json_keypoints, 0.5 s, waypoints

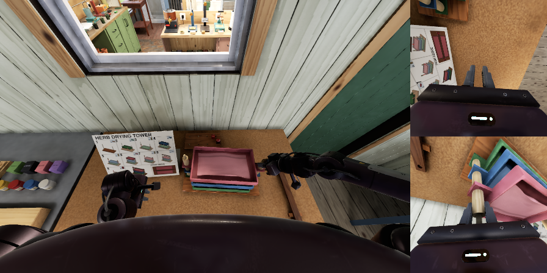R 407 -282 223, 43 27 -86, -53 85 0, 26. L 257 248 232, 6 0 -100, -100 1 -6, 16. Base. Head 0 54. Camera 125 -2 843, 58 0 -81, 0 -100 0
{"right": {"points": [354.4, -313.8, 326.6, 418.5, -301.1, 223.5, 394.5, -262.4, 223.4]}, "left": {"points": [249.5, 247.9, 351.7, 238.4, 247.9, 230.9, 274.6, 247.7, 233.0]}, "base": [0.0, 0.0, 0.000], "head": [-0.001, 0.951]}

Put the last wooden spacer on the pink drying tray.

{"right": {"points": [354.4, -314.6, 326.6, 422.3, -307.0, 223.5, 391.0, -256.5, 223.8]}, "left": {"points": [249.5, 247.9, 352.1, 238.6, 248.3, 231.2, 274.8, 248.0, 233.4]}, "base": [0.2, 0.2, 0.000]}
